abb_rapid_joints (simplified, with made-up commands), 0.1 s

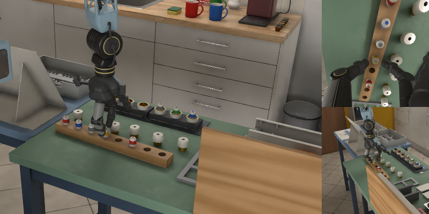R joints 0 58 -2 115 22 5 -37, 612 -16 69, 3 1 -100, 97 24 3, 34, tips 0 -30 176, 30 124 157, 0 27 178, -30 125 157. Torso joints 784. Camera -410 -792 742, 79 45 -43, 51 -86 5
MoveAbsJ [0.3,58.4,-1.8,115.0,22.3,5.2,-37.3], v10, fine, tool0;
g_MoveTo 33.8;
Set_thumb [0.0,-30.0,176.0];
Set_index [30.3,124.5,157.0];
Set_middle [0.0,27.1,178.4];
Set_ring [-30.3,124.7,156.8];
Set_torso [784.1];

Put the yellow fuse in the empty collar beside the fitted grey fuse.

MoveAbsJ [0.7,59.5,-1.4,114.5,22.2,4.5,-37.3], v60, fine, tool0;
g_MoveTo 32.7;
Set_thumb [0.0,-28.9,176.0];
Set_index [30.3,124.3,157.4];
Set_middle [0.0,25.6,178.5];
Set_ring [-30.3,125.4,156.7];
